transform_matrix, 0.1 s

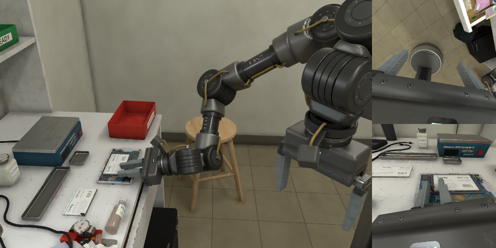R 556 -586 26, 65 -72 -23, -67 -69 26, 20. L 528 -6 275, 0 0 -100, 0 -100 0, 110. Camera 960 191 656, -56 -67 -49, -76 65 -1
right matrix: 0.346 -0.673 0.653 0.556 0.013 -0.693 -0.721 -0.586 0.938 0.258 -0.231 0.026; gripper: 0.020
left matrix: 1.000 0.001 -0.001 0.528 0.001 -1.000 0.000 -0.006 -0.001 0.000 -1.000 0.275; gripper: 0.110

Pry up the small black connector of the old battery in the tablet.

right matrix: 0.344 -0.675 0.653 0.554 0.011 -0.692 -0.722 -0.590 0.939 0.256 -0.231 0.028
left matrix: 1.000 0.001 -0.001 0.527 0.001 -1.000 0.000 -0.006 -0.001 0.000 -1.000 0.275
